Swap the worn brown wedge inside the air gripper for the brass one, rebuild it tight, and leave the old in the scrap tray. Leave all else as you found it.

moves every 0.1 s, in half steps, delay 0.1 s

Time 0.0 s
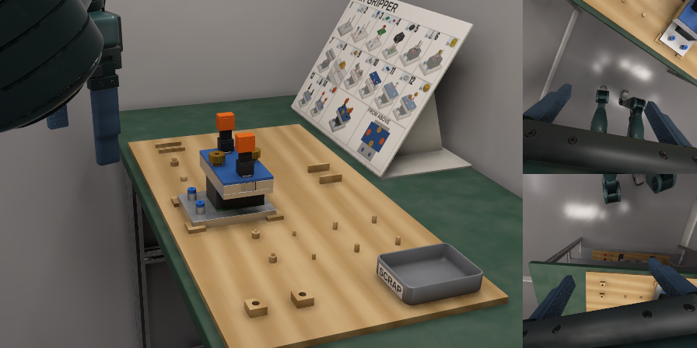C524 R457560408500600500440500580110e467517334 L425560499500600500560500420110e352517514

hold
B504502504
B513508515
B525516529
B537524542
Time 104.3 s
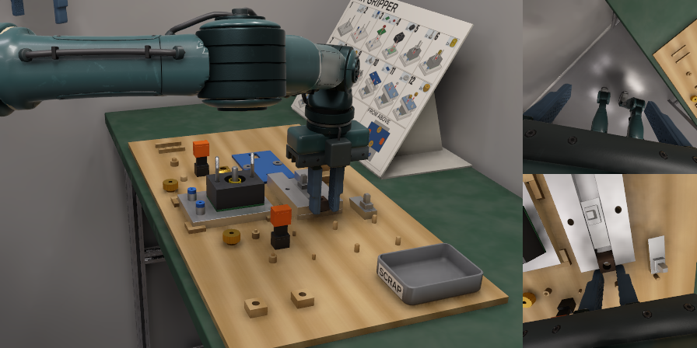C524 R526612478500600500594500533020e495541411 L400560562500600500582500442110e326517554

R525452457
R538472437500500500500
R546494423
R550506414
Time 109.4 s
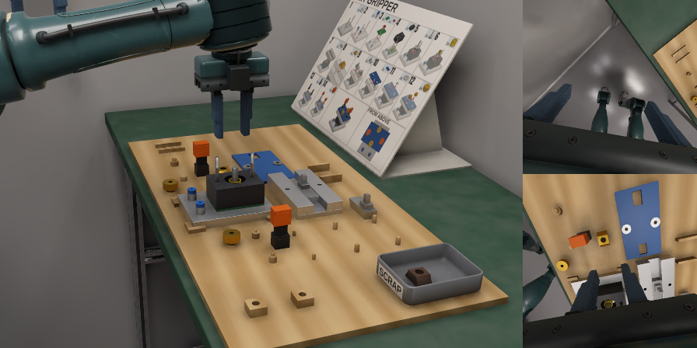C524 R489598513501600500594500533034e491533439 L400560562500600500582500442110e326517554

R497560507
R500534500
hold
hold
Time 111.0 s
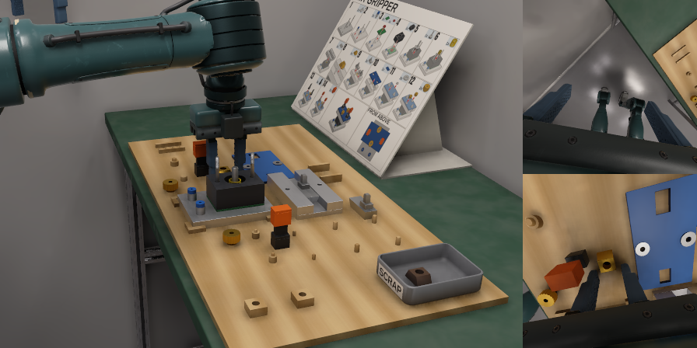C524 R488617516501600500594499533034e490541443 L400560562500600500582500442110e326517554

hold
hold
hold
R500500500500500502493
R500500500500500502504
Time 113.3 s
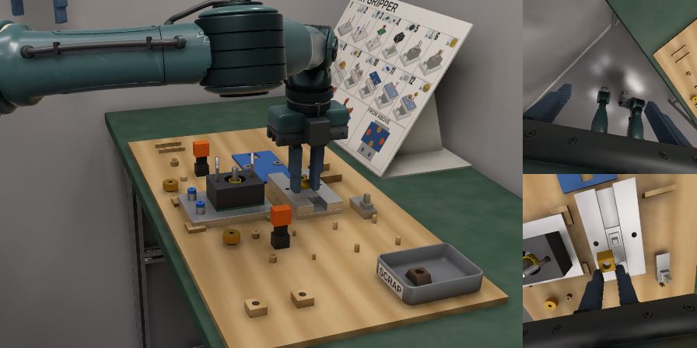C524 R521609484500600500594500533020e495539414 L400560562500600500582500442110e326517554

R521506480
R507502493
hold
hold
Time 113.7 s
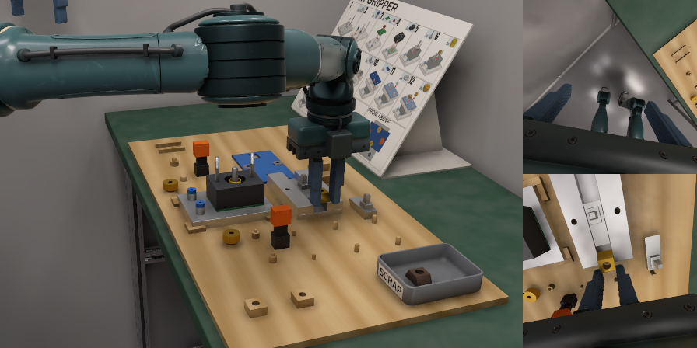C524 R526610478500600500594500533020e495540411 L400560562500600500582500442110e326517554

hold
R500504500
R500508500
R500512500
R500510500
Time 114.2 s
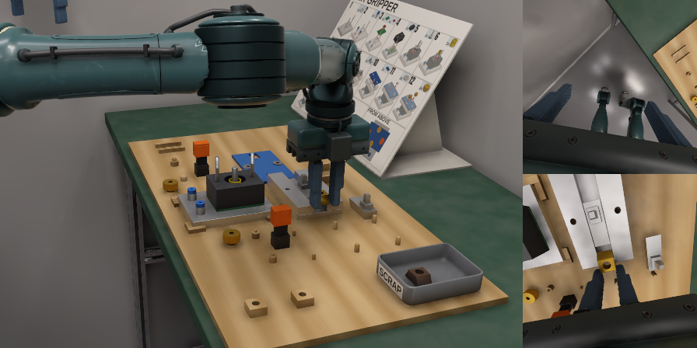C524 R526611478500600500594500533020e495540411 L400560562500600500582500442110e326517554

hold
hold
R500500502
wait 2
R500504500
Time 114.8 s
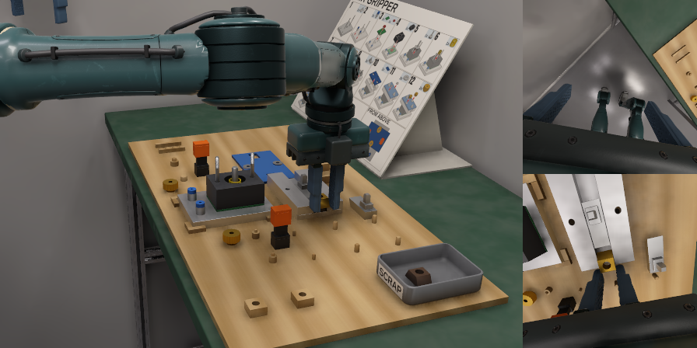C524 R526613478500600500594500533020e495541411 L400560562500600500582500442110e326517554

R500510500
R500514500
R500512500
R500508500
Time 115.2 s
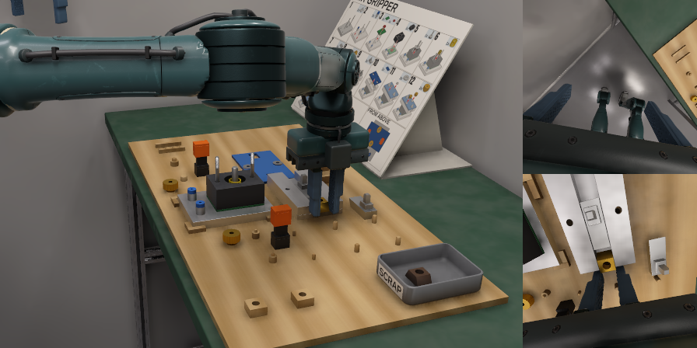C524 R526615478500600500594500533020e496541412 L400560562500600500582500442110e326517554

R500504500500500500510
R500500500500500500508
hold
hold
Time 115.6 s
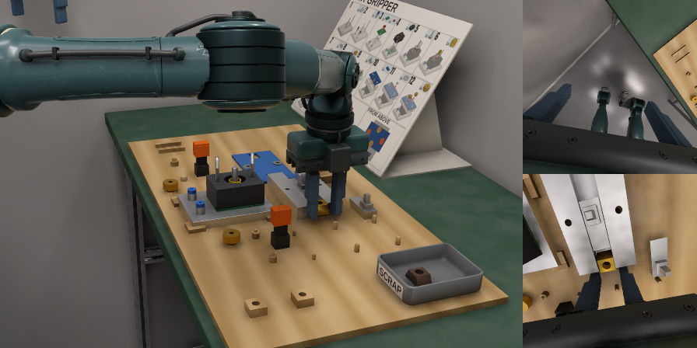C524 R526615478500600500594500533028e496542412 L400560562500600500582500442110e326517554

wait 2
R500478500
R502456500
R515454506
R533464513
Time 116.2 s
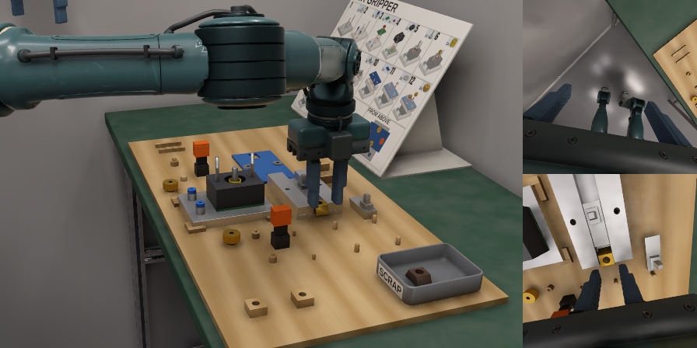C524 R527609479500600500594499533028e495540411 L400560562500600500582500442110e326517554

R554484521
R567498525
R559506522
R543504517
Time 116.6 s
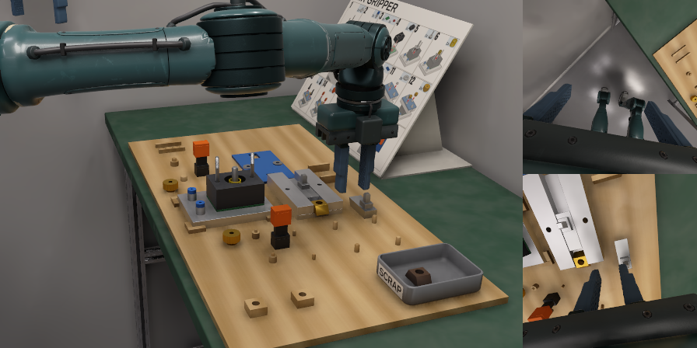C524 R538606483500600500594500533028e495540420 L400560562500600500582500442110e326517554

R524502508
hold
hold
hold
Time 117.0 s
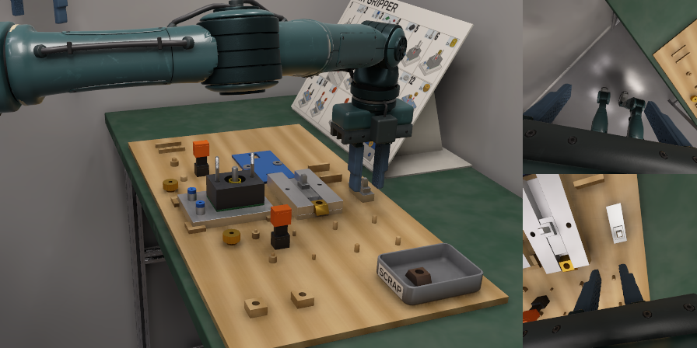C524 R542607485500600500594500533028e495541427 L400560562500600500582500442110e326517554

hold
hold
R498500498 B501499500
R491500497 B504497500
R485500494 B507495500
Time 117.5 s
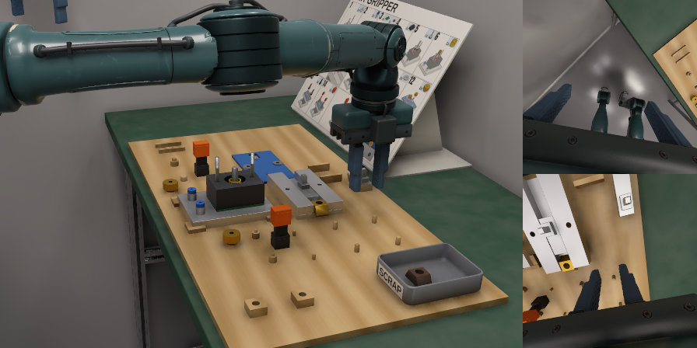C524 R542607485501600500594499533028e495541426 L400560562500600500582500442110e326517554

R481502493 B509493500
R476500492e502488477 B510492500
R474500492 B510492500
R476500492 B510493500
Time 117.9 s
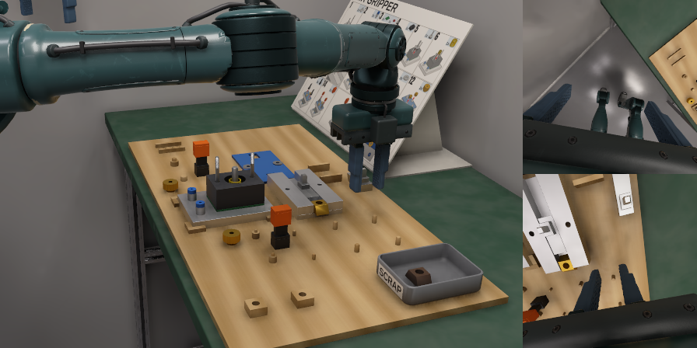C524 R542607484501600500594499533028e500540423 L405560563500600500582500442110e331517555

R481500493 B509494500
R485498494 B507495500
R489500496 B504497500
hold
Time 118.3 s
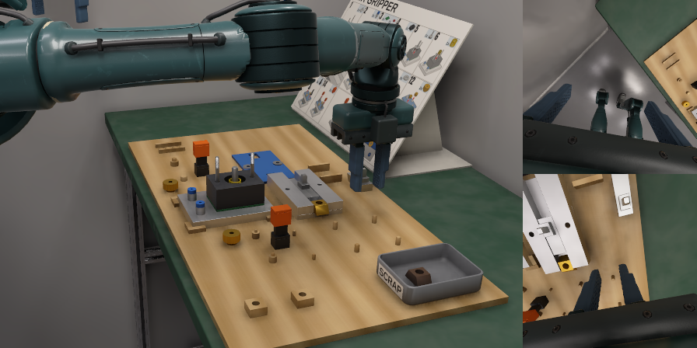C524 R543607485501600500594499533028e504539420 L409560565500600499582500442110e335517557

hold
R500500526
R504500556
R506500580
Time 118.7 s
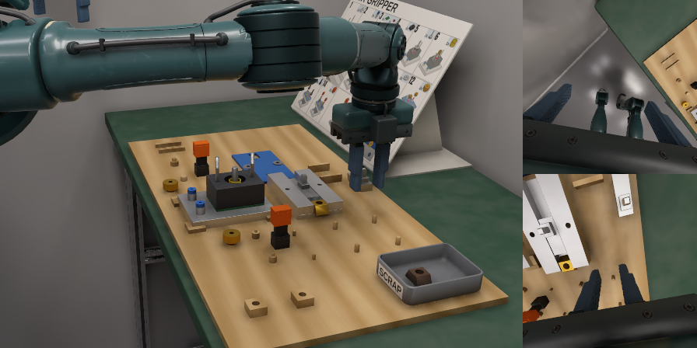C524 R543607486500600500594499533028e505539422 L409560565500600500582500442110e335517557

R507500586
R505500574
R503500554
R503500528
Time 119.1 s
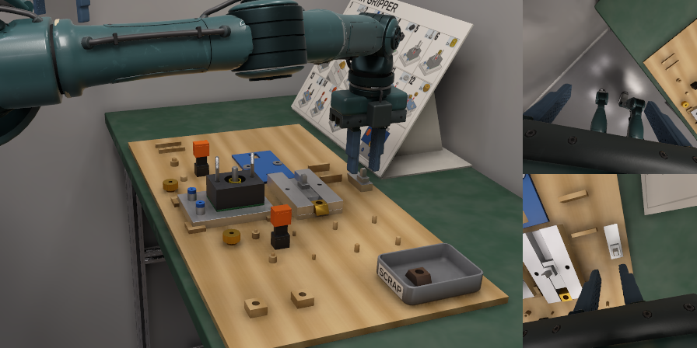C524 R543607503500600500594500533028e501541441 L409560565500600500582500442110e335516557

hold
hold
hold
hold
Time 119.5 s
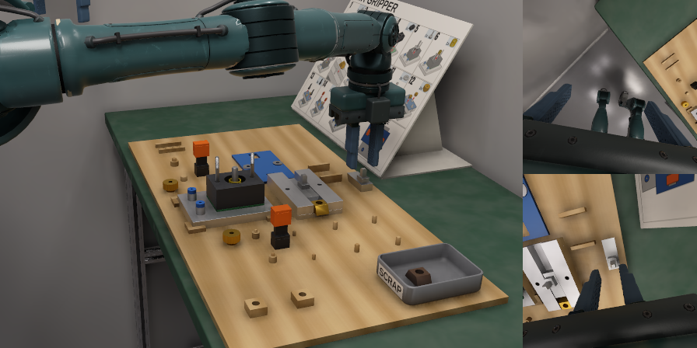C524 R544607507500600500594500533028e500542446 L410560565500600500582500442110e335517557

hold
R500500502
hold
R500500502
hold
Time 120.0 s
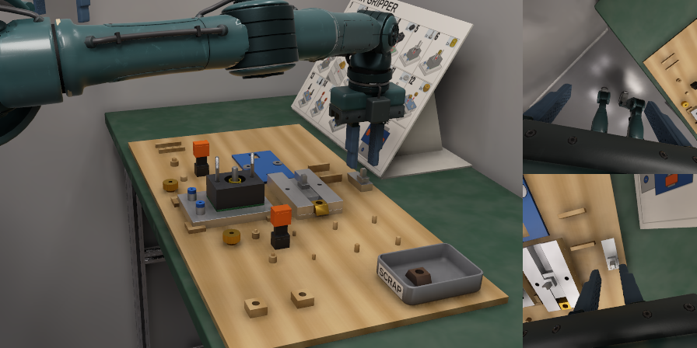C524 R544606507501600500594499533028e500542446 L409560565500600500582500442110e335517557

hold
R504500510
R505500517
R502500514
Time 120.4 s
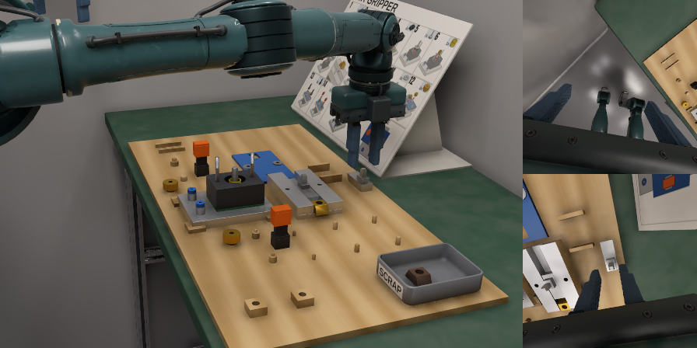C524 R544606508501600500594499533028e499542447 L409560565500600500582500442110e335517557

hold
hold
hold
R500514500
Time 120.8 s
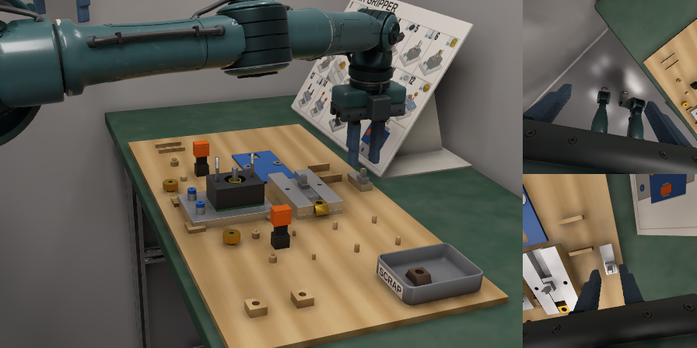C524 R545606509501600500594499533028e498543450 L410560565500600500582500442110e335517557

R500526500
R500530500
R500524500
R500518500
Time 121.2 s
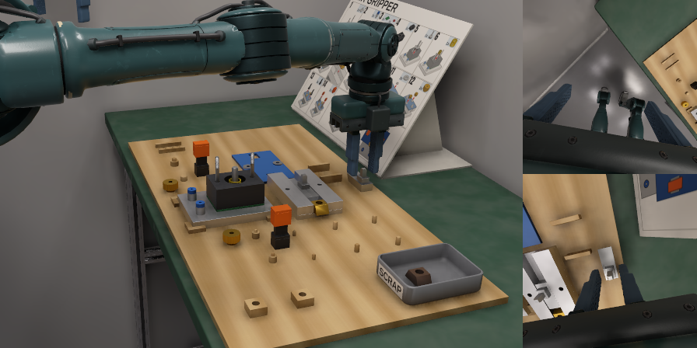C524 R545611509501600500594499533028e498545451 L410560565500600500582500442110e335517557

R500512500
R500506500
hold
R500500500500502500481
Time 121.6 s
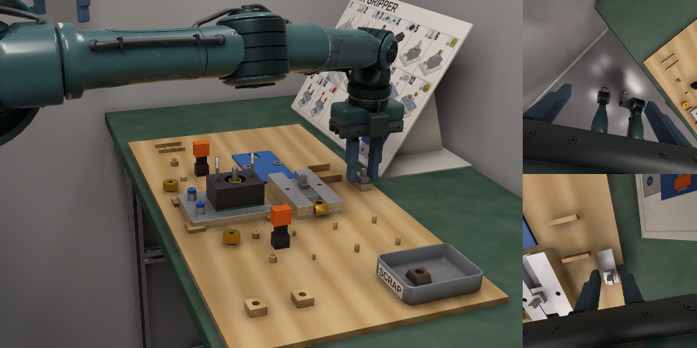C524 R545613509501600500594499534028e498547451 L409560565500600500582500442110e335517557

hold
hold
hold
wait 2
R500474500500500500490
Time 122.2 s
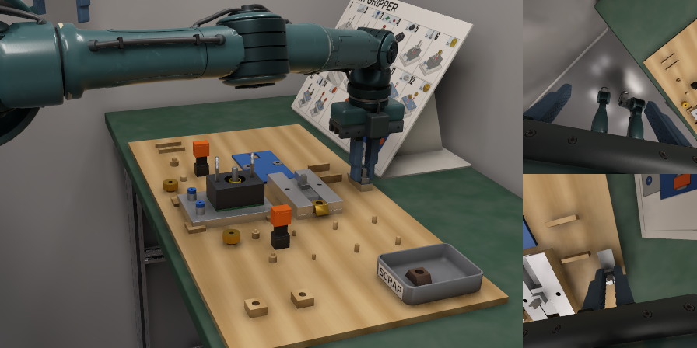C524 R545613509501600500595499533013e498547451 L409560565500600500582500442110e335517557

R500450498
R496442490500498500500
R490454477500496500500
R482474452500492500500
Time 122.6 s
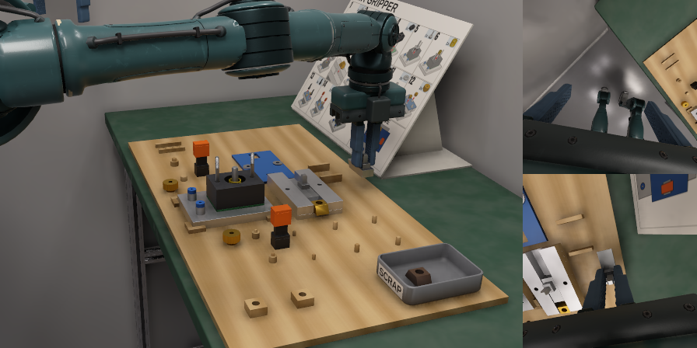C524 R544605509501600500594499533013e499542448 L409560565500600500582500442110e335517557

R470490430500488502500
R463498415500486502500
R460498411500486500500e511484388
R460500409500486500500
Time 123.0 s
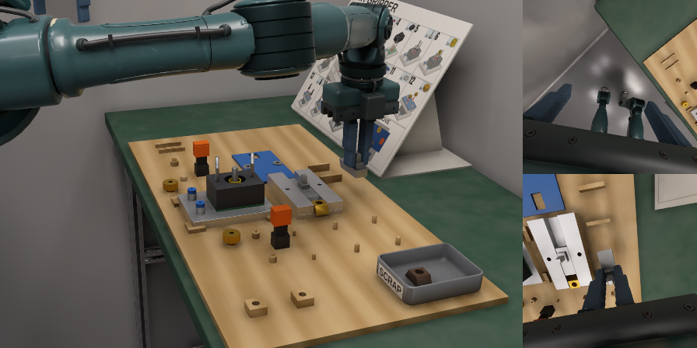C524 R539602495501600500591499540013e504538428 L410560565500600499582500442110e335517557

R461502413498486502500
R467508427498488502500
R476516445500490500500
R487528470500494500500
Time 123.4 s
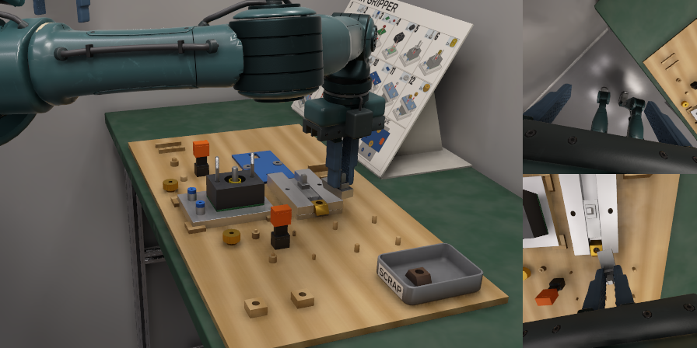C524 R531603477501600500587499549013e504538407 L410560565500600499582500442110e335517557

R494536489
R500524498
R500508500
R500500500500500500500
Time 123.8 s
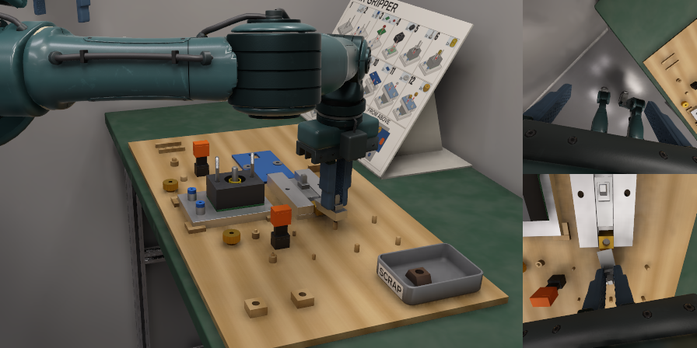C524 R529609473500600500586500552013e503540403 L410560565500600500582500442110e335517557

hold
R500498502
R501498504
R499500506
R497500507
